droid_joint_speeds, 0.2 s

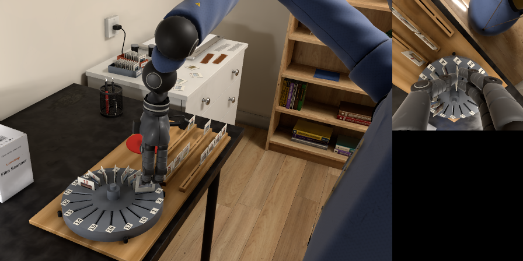R joints 120 12 -107 119 -63 17 57, 579 117 99, 4 7 -100, -78 63 1, 0, tips 0 -11 176, 15 9 178, -15 8 178. Torso joints 460. Camera 64 755 700, 45 -74 -50, -83 -55 7

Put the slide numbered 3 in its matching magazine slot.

[-0.02, -0.01, -0.02, 0.00, -0.01, -0.01, 0.00, 1.00, 0.000, 0.000, 0.000, 0.000, 0.000, 0.000, 0.000, 0.000, 0.000, 0.000]
